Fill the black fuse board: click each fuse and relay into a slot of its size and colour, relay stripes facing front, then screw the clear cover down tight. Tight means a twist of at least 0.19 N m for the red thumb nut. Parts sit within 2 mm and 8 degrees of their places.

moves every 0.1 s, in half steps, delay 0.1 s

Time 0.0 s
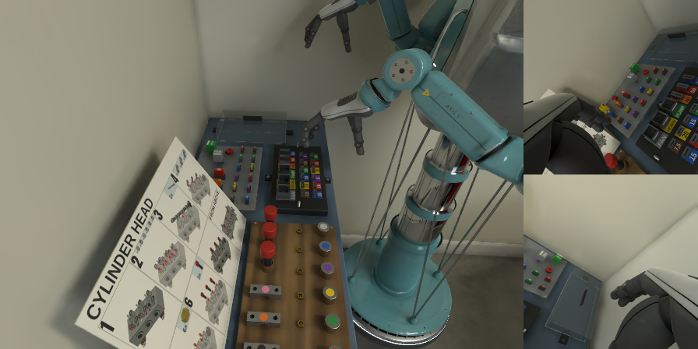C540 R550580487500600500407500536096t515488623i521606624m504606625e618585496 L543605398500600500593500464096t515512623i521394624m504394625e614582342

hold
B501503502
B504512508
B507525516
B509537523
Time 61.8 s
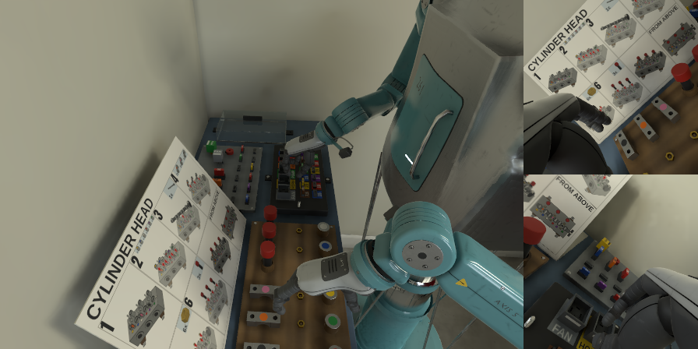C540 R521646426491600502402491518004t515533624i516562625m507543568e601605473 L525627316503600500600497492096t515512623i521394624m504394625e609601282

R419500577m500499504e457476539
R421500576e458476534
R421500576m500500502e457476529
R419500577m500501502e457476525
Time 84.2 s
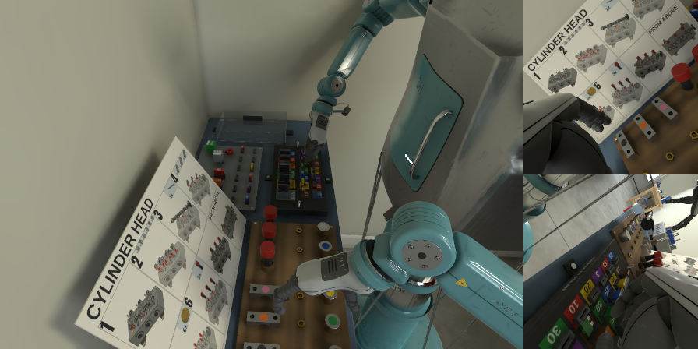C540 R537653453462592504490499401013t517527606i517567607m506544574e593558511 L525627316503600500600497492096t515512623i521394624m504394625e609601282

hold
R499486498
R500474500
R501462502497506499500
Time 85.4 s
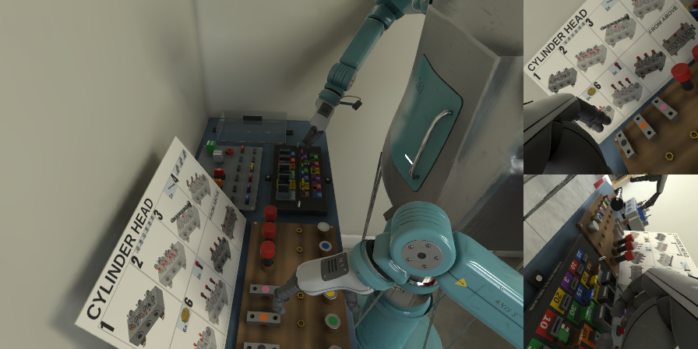C540 R537643452463593504461489408014t517527606i517567607m506544574e604556512 L525627316503600500600497492096t515512623i521394624m504394625e609601282

R501496502490528500500
R499496503490528500500
R500496500488534501500
R500494500481548501500
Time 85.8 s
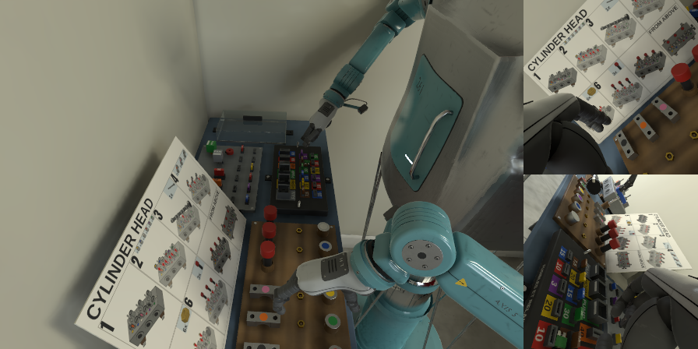C540 R538642452464593504443482420014t517527606i517567607m506544574e615563509 L525627316503600500600497492096t515512623i521394624m504394625e609601282

R502494503478558500500
R502494503476564500500
R502494503476564500500
R504494502477564501500
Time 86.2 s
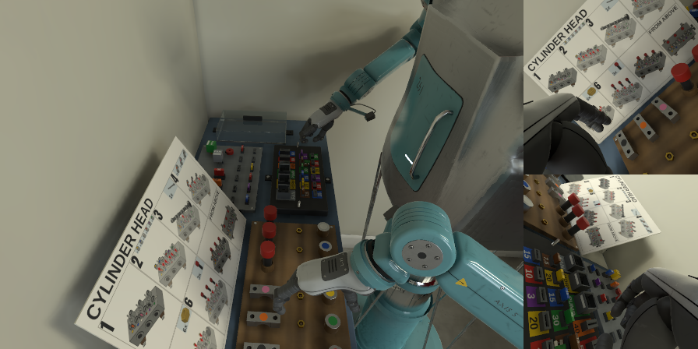C540 R538641453466594503418472449014t517527606i517567607m506544574e631574498 L525627316503600500600497492096t515512623i521394624m504394625e609601282

R503494501478560500500
R502496499481552501500
R502496499486538500500
R500498500490526500500
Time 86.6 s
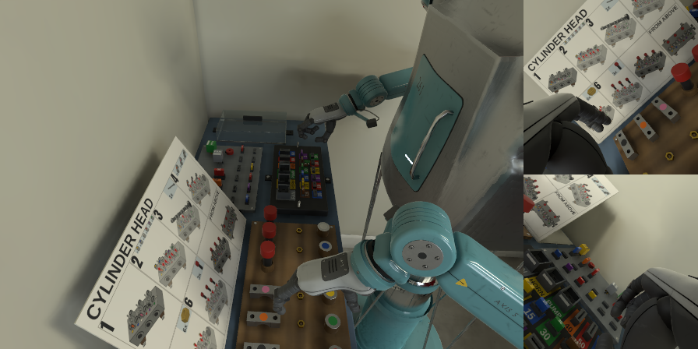C540 R539640453467594503406467498014t517527606i517567607m506544574e647590469 L525627316503600500600497492096t515512623i521394624m504394625e609601282

R500498500494514499500
R500500500498506501500
hold
hold
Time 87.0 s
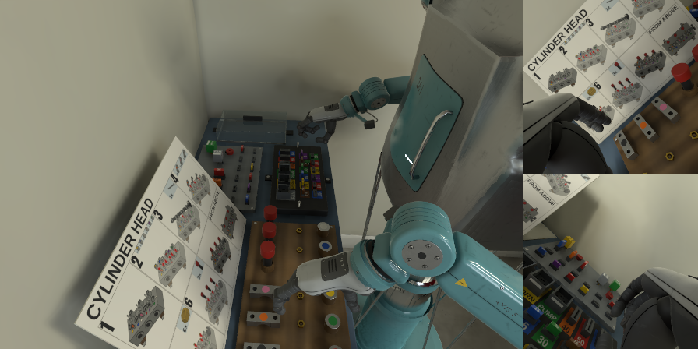C540 R539639453467595502406467508014t517527606i517567607m506544574e648592464 L525627316503600500600497492096t515512623i521394624m504394625e609601282

hold
Rt508504502i499506504m500500503
Rt532519502i499528509m499504523
Rt546538492i503553504m497541549
Rt541554478i507564488m498594535
